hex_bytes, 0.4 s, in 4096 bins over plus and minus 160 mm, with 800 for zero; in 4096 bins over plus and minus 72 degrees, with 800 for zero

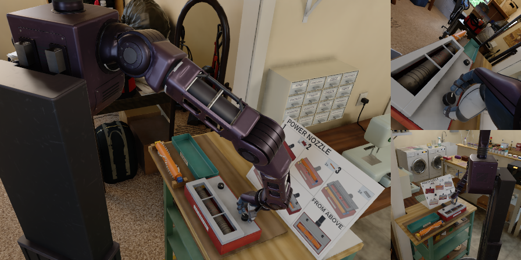R 200 779 671, 0 100 0, -45 0 89, 31, tips 13 18 104, 20 61 106, 5 61 105, -8 34 56, -18 33 50. Base. Camera 854, 2 56 83, 100 -4 0

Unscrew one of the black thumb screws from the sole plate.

80181B8067FA7FED429BA800800800800800800800800800800800800800800800800800800
